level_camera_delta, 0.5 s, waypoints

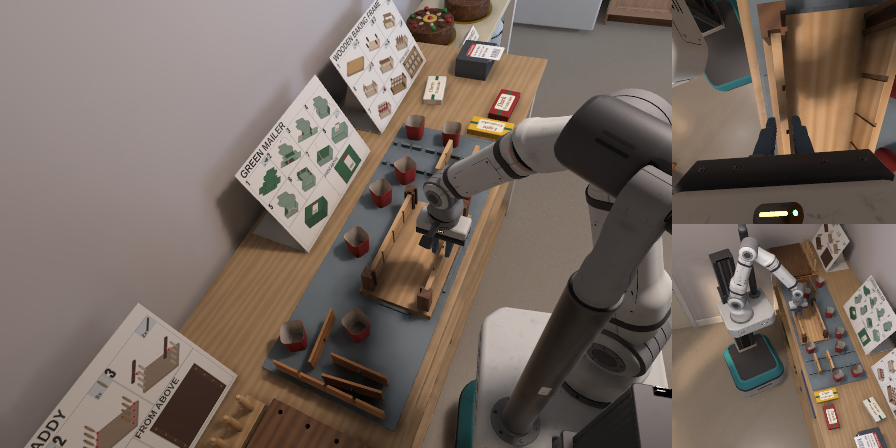R 113 926 607, 0 100 0, -89 0 45, 21. Base. Camera 1033, -12 79 61, 99 15 0

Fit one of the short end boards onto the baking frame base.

R502485605500500500504 B500500500
